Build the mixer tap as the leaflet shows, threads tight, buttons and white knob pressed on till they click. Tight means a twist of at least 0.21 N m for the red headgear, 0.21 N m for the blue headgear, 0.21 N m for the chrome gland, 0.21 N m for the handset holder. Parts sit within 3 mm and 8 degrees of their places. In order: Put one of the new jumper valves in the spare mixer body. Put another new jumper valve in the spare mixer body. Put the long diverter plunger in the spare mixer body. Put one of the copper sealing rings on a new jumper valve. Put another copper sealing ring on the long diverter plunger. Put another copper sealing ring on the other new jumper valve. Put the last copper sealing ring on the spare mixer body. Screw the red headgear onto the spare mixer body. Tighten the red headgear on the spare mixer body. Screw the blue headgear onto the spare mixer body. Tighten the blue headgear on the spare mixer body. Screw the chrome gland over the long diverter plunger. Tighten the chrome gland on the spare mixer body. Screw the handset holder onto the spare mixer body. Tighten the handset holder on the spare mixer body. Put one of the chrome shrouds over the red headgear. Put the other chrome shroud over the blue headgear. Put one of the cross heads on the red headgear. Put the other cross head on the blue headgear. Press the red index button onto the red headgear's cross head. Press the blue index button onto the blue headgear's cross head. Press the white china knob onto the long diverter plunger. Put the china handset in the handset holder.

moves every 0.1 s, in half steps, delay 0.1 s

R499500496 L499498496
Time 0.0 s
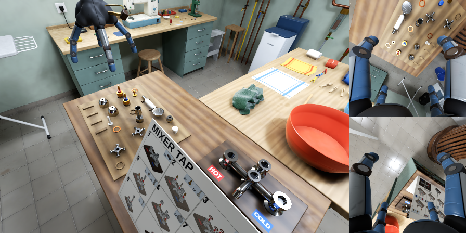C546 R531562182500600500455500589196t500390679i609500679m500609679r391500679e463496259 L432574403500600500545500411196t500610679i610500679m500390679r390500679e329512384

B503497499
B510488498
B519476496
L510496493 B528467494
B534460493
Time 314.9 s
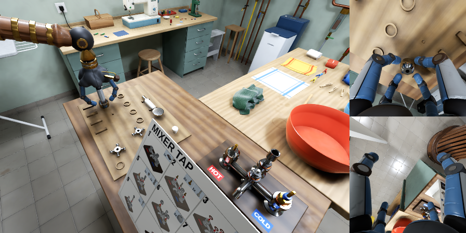C546 R569562157500600500459500591196t500390679i609500679m500609679r391500679e504498237 L413633402500600500548500412057t500538678i539500679m500462679r461500679e328530349

L499510498
L501504497
hold
hold
hold
L498498497500502500500t500496501i495500500m500505500r506500500
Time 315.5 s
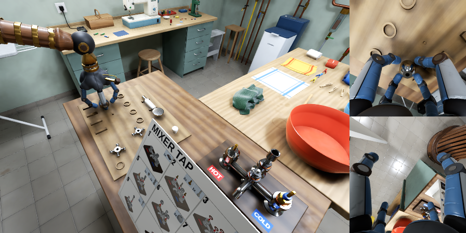C546 R569562157500600500459500591196t500390679i609500679m500609679r391500679e504498237 L413635402500600500548500412057t500538678i539500679m500462679r461500679e329532349

L498498497500504500500
L499496498500500500500t500496500i494500500m500505500r506500500
L499496498t500494500i494500500m500505500r506500500
Li494500500m500505500r506500500
L498498497500502500500t500495500i494500500m500505500r506500500
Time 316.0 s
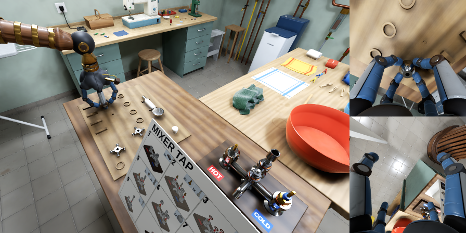C546 R569562157500600500459500591196t500390679i609500679m500609679r391500679e504498237 L413635402500600500548500412046t500533679i532500679m500467679r468500679e329532349

L499498498500500500500i499500499m500501499r501500499
L499496498t500496498i494500497m500506497r506499497
L499484498t500494497i489500495m500510496r511499495
L501466495t500492496i486500494m500513494r514500494e500492500
L518452483502506499500
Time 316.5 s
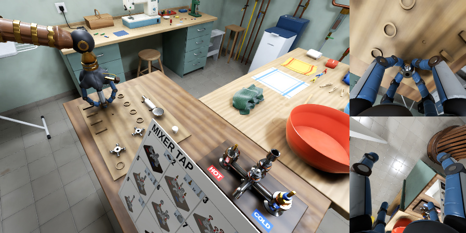C546 R569562157500600500459500591196t500390679i609500679m500609679r391500679e504498237 L413633402500600500548500412040t500529679i530500679m500469679r471500679e329531349

L537448471502512499500
L558456456500514500500
L575464446498514501500
L584470441498514501500
L584476438500512500500
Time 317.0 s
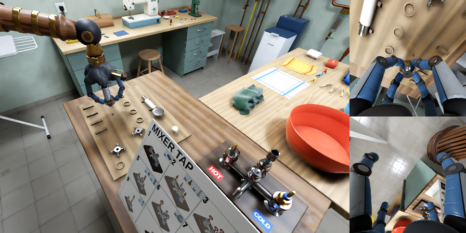C546 R569562157500600500459500591196t500390679i609500679m500609679r391500679e504498237 L428621392500600500537500407039t500529679i529500679m499470679r471501679e333525352

L585478436500512500500
L585478436499514498500e562506531
L583480437499514498500
L583482437500514500500
L584480438500514500500
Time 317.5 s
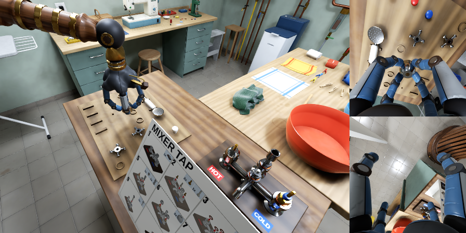C546 R569562157500600500459500591196t500390679i609500679m500609679r391500679e504498237 L452616375500600500525500403039t500529679i529500679m499470679r471501679e349523360

L586482437499514498500
L586480437499514498500
L583480437500514500500
L583480437500512500500
L583482437499512498500
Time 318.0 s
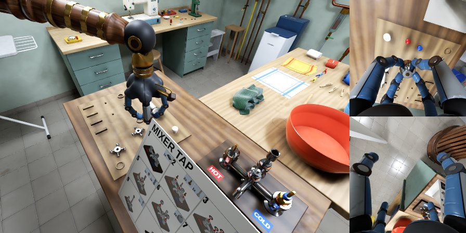C546 R569562157500600500459500591196t500390679i609500679m500609679r391500679e504498237 L474612359500600500513500401039t500529679i529500679m500470679r471501679e372521367

L585482436499514498500e594508510
L584480438500514500500e598506505
L584482438500514500500
L585482436499514498500
L585478436501514497500
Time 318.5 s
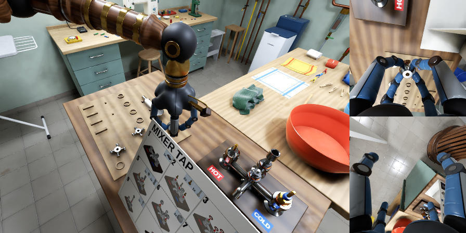C546 R569562157500600500459500591196t500390679i609500679m500609679r391500679e504498237 L501607341499600500499500400039t500529679i529500679m500470679r471501679e399521369

L583480437502514499500
L583480437499514498500
L583482437499514498500
L583482437502512499500
L583480437502512499500
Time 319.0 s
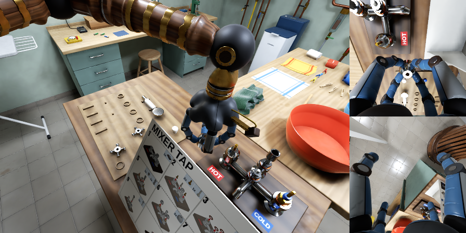C546 R569562157500600500459500591196t500390679i609500679m500609679r391500679e504498237 L525602323500600500485500401039t500529679i529500679m499470679r471501679e426519364

L583480437499514498500
L584480438499514498500
L584480438501514497500
L583480437501514497500t500492496m501511495r513499494
L583482437501514497500
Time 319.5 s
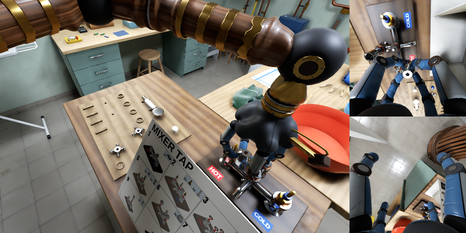C546 R569562157500600500459500591196t500390679i609500679m500609679r391500679e503498237 L549598307499600500473499404039t500529679i529500679m500470679r471501679e452518352

L583484437501514497500
L579486441502514499500
L571488447502514499500
L558494456501512497500
L543502467501512497500
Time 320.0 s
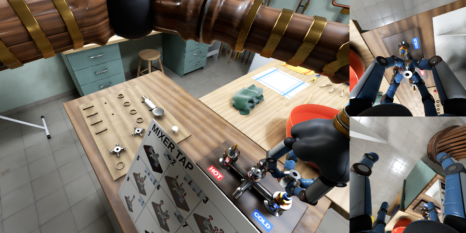C546 R569562157500600500459500591196t500390679i609500679m500609679r391500679e503498237 L571594291499600500460499408039t500528678i530500679m500470679r471500679e474518334

L522514482
L506520494
L497512499
L496502500
hold
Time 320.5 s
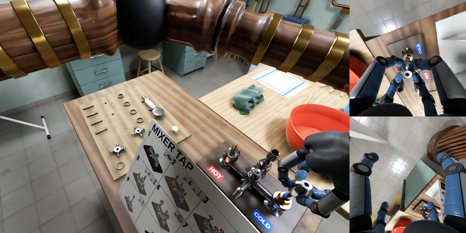C546 R569562157500600500459500591196t500390679i609500679m500609679r391500679e503498237 L576598287499600500456500410039t500528678i530500679m500470679r471500679e480520328

hold
L496508498
L496518498
L497528499
L499532498
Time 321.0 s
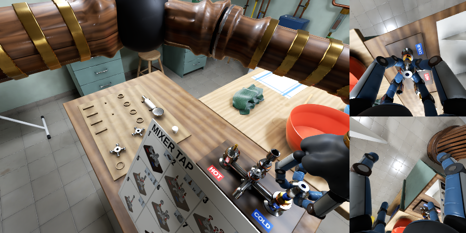C546 R569562157500600500459500591196t500390679i609500679m500609679r391500679e503498237 L576601287500600500456500410039t500528678i530500679m500470679r471500679e479522328

L499534498
L497534499
L497532499501500497500
L499530498
L496526498i487499494m499512495r513500494
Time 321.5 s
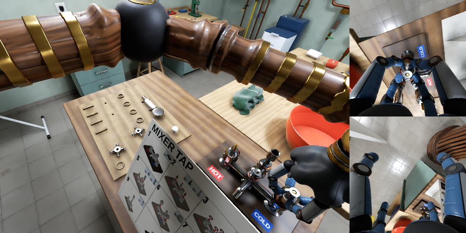C546 R569562157500600500459500591196t500390679i609500679m500609679r391500679e503498237 L576611288501600500456500410039t500528678i530500679m500470679r471500679e480527328

L496520498
L499512498
L499508498
hold
hold
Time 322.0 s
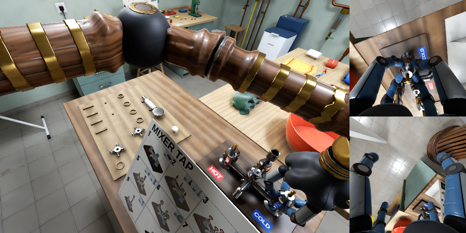C546 R569562157500600500459500591196t500390679i609500679m500609679r391500679e503498237 L576616287501600500456500410039t500528678i529500679m499470679r471500679e480530328

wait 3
L497498499
L498498501
hold
hold
Lt500495498i490500496m501509497r510499496
L497496499t500498499i497500499m500503499r503500499
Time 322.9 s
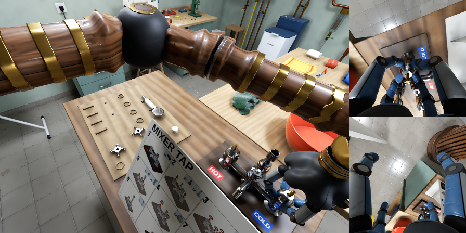C546 R569562157500600500459500591196t500390679i609500679m500609679r391500679e503498237 L576616288501600500456500410039t500528678i529500679m499470679r471500679e480530328

Lt500501500i501500500m500499500r499500500
L497492499t500501500i501500500r499500500
L499480498t500502500i501500500m500498500r498500500
L497466499t500502499i502500499m500498499r498500499
L493450500t500506499i506500499m500495499r494500499
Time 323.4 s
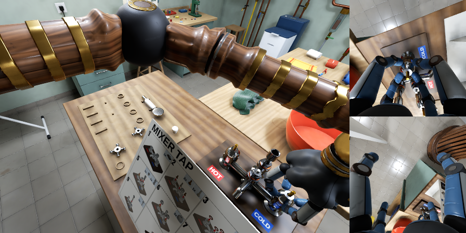C546 R569562157500600500459500591196t500390679i609500679m500609679r391500679e503498237 L576613288501600500456501410044t500531679i532500679m499467679r469500679e480529328

L484438505498498501500t500507500i507500500m500494500r493500500
L459440522498496501500e474480531
L436452540500494500500
L420470550500494500500i501500500
L413484554499494503500
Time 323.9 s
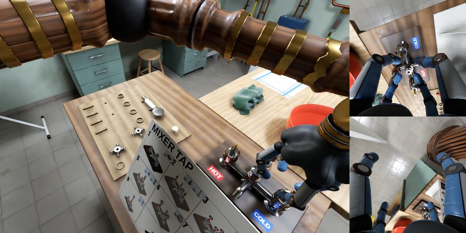C546 R569562157500600500459500591196t500390679i609500679m500609679r391500679e504496237 L565599294501600500459501409057t500538679i538500679m499462679r462500679e472521337

L413492554499492503500
L413498554499492503500
L413502554499494503500
L412504552499494503500
L412506552499492503500
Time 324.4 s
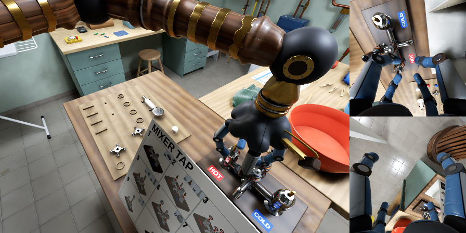C546 R569562157500600500459500591196t500390679i609500679m500609679r391500679e504496237 L542598310501600500465501406057t500538679i538500679m499462679r462500679e449518354

L412510552499492503500
L413512554501494502500
L415514553500494500500
L416518550498492501500
L416522550499492503500
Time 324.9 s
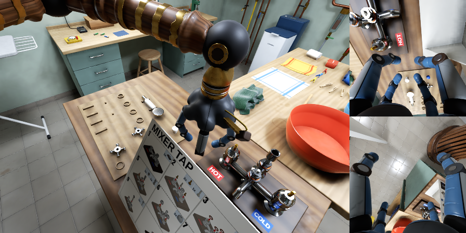C546 R569562157500600500459500591196t500390679i609500679m500609679r391500679e504496237 L518601325502600500472500404057t500538679i538500679m499462679r462500679e424518365

L416522550501494502500
L417524549501494502500e414518511
L417528549499492503500
L417530549499492503500
L420530550500494500500
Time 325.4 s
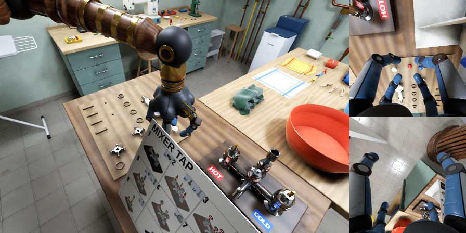C546 R569562157500600500459500591196t500390679i609500679m500609679r391500679e504498237 L494609340501600500478500402057t500538679i539500679m499462679r462500679e397522369

L419534548500494500500
L419534548501494502500
L423532546501492502500
L429532542500492500500
L436532538500494500500
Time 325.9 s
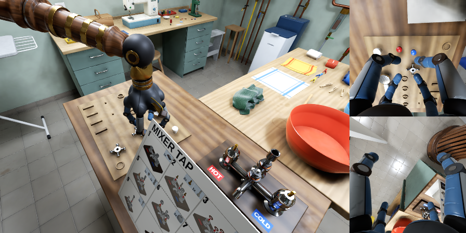C546 R569562157500600500459500591196t500390679i609500679m500609679r391500679e504498237 L474618352501600500484500401057t500538679i538500679m499462679r462500679e373525368

L448530531501494502500
L462526522503494501500
L480524509
L495522499500498500500e504522500
L500512496e503518501
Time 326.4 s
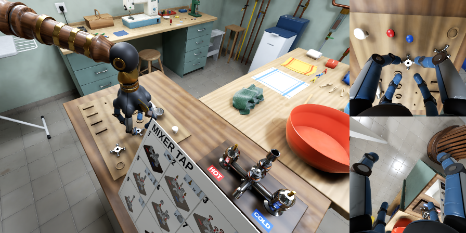C546 R569562157500600500459500591196t500390679i609500679m500609679r391500679e504498237 L462627360501600500489500401057t500538679i538500679m499462679r462500679e361528365

hold
hold
L499496498
L499500498
L498510497501502502500
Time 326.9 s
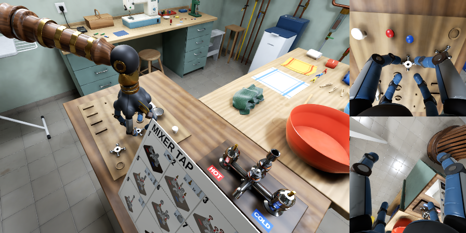C546 R569562157500600500459500591196t500390679i609500679m500609679r391500679e504498237 L462629360501600500490500401057t500538679i538500679m499462679r462500679e361531365

L498520497
L501526497500502500500
L500526496
L498520497502502499500
L499510498
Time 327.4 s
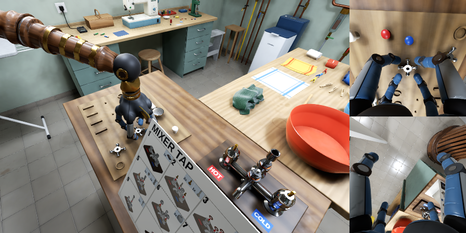C546 R569562157500600500459500591196t500390679i609500679m500609679r391500679e504498237 L462635360500600500488500401057t500538679i538500679m499462679r462500679e362534365

L499504498500500500500
hold
hold
L498498497500498500500t500498500i497500500m501503500r503500500
L498498497500496500500t500496500i495500500m501505500r505500500
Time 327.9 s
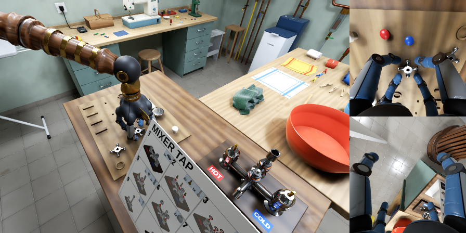C546 R569562157500600500459500591196t500390679i609500679m500609679r391500679e504498237 L462636360500600500488500401057t500538679i538500679m500462679r462500679e362534365

L499498498500500500500t500496500i495500500r505500500
Lt500496500i495500500m500505500r505500500
Lt500496500i495500500m500505500r505500500
L498498497502498499500t500496500i495500500m500505500r505500500
Lt500496500i495500500m500505500r506500500
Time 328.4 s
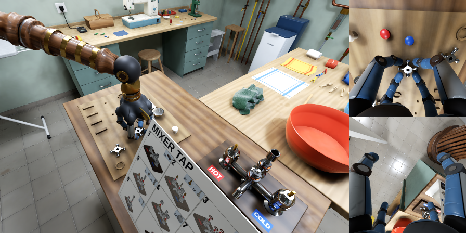C546 R569562157500600500459500591196t500390679i609500679m500609679r391500679e504498237 L462636360500600500489500401043t500532679i531500679m500469679r469500679e362534365

L499500498500502500500t500496500i495500500m500505500r506500500
Lt500496500i495500500m500505500r506500500
L501498497500498500500t500496500i495500500m500505500r506500500
L500500496500498500500t500496501i494500500m500506500r506500500
L498498497500502500500t500496501i494500500m500506500r506500500
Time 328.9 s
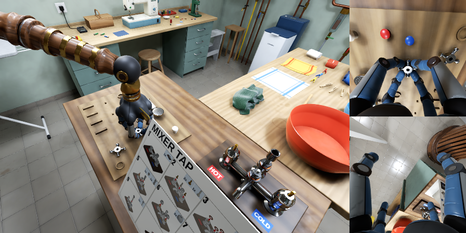C546 R569562157500600500459500591196t500390679i609500679m500609679r391500679e504498237 L462636360500600500489500401031t500526679i525500679m500475679r477500679e362534365

L498484497t500495500i494500500m500506500r506500500
L501470497t500494499i499500499m500506499r501500499
L514454492t500498499i496500498m500503499r504500498
L532444483t500496498i491500496m500507496r509500496e528482509
L556446474t500493496i487500494m500512493r513500494
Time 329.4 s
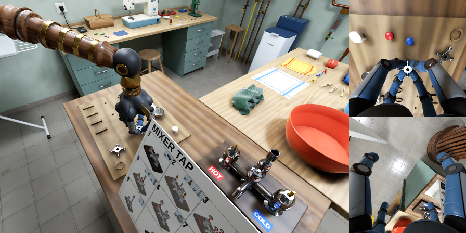C546 R569562157500600500459500591196t500390679i609500679m500609679r391500679e504498237 L464629359500600500488500401022t500521680i521500680m500480680r480500680e363531365

L575450465t500491495i485500492m500514492r515500492
L583456463m500513493
L586460461i486500493
L585462459
L585462459
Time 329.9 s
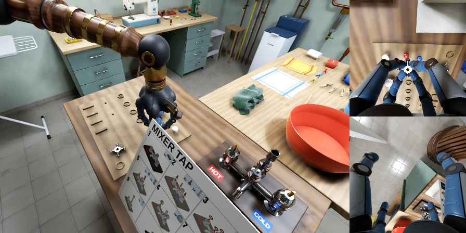C546 R569562157500600500459500591196t500390679i609500679m500609679r391500679e504498237 L484617351500600500488500401020t500521679i520500679m500481679r481500679e383526369

L587464458
L588466460
L588466460
L588466460e596502485
L588466460e595502481
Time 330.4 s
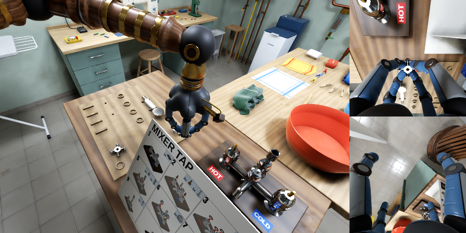C546 R569562157500600500459500591196t500390679i609500679m500609679r391500679e504497237 L511607339499600500488500401020t500521679i520500679m500481679r481500679e409522368

L585466459e591490477
L587466458e590488472
L585468459
L580470462
L571478467
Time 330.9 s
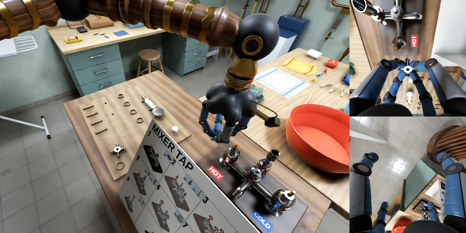C546 R569562157500600500459500591196t500390679i609500679m500609679r391500679e504497237 L535599328499600500488500401020t500521679i520500679m500481679r481500679e434520361

L558486473
L544494476
L524506486
L506516494
L497512499
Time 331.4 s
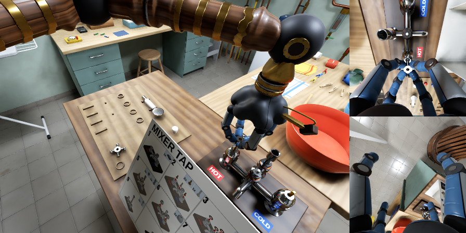C546 R569562157500600500459500591196t500390679i609500679m500609679r391500679e503497237 L548598323499600500488500401020t500521679i520500679m500481679r481500679e449519354

L496502498
hold
hold
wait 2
L501498497
hold
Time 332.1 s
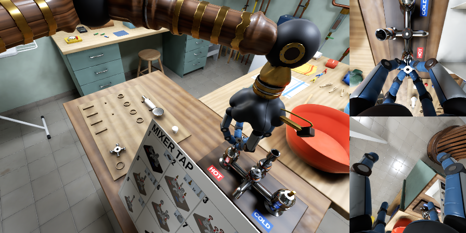C546 R569562157500600500459500591196t500390679i609500679m500609679r391500679e503497237 L548599323500600500488500401020t500521679i520500679m500481679r481500679e448520354

hold
hold
L498500497
L498504497500502500500
L499508498
L499508498502502499500
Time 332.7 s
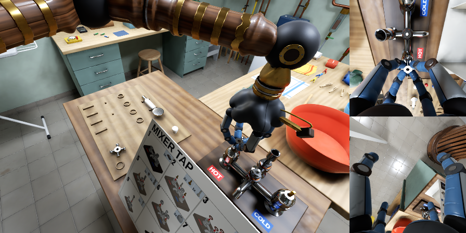C546 R569562157500600500459500591196t500390679i609500679m500609679r391500679e503497237 L548600323500600500487500401020t500521679i520500679m500481679r481500679e448521354

L499508498502504499500
L498508497i486501493r513499493
L498508497500502500500
L498508497
L498508497500502500500
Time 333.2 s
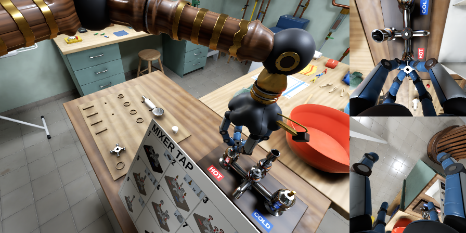C546 R569562157500600500459500591196t500390679i609500679m500609679r391500679e503497237 L548603323500600500485500401020t500521679i520500679m500481679r481500679e448522354

L498510497
L498510497
L498508497
L499508498
L499508498
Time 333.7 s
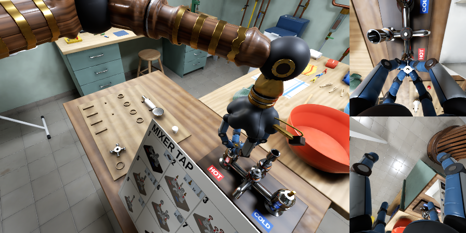C546 R569562157500600500459500591196t500390679i609500679m500609679r391500679e503497237 L548606323500600500484500401020t500521679i520500679m500481679r481500679e449524354

hold
hold
L500500496
hold
hold
L499500498500496500500
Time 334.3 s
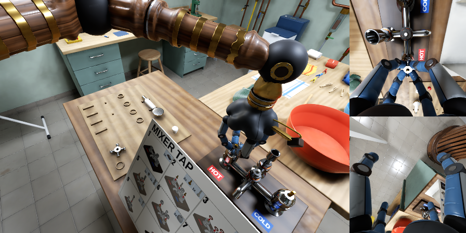C546 R569562157500600500459500591196t500390679i609500679m500609679r391500679e503497237 L548607323500600500484500401020t500520679i520500679m500481679r481500679e449524354

L499500498500492500500
L498500497500494500500
hold
hold
L499498498i486500493m500513493r513501493
